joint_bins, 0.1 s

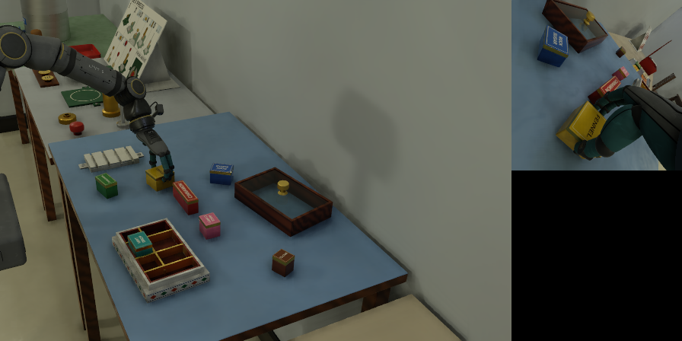R joints -43 47 -30 86 -18 58 108, 529 71 37, 0 0 -100, 21 -98 0, 48, tips 13 7 105, 20 68 105, 5 69 105. Torso joints 500. Base. Camera 153 -1139 771, 41 76 -50, 89 -46 3

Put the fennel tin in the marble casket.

128 128 128 128 128 128 128 103 128 128 128 128 127 128 128 127 128 128 128 128 128
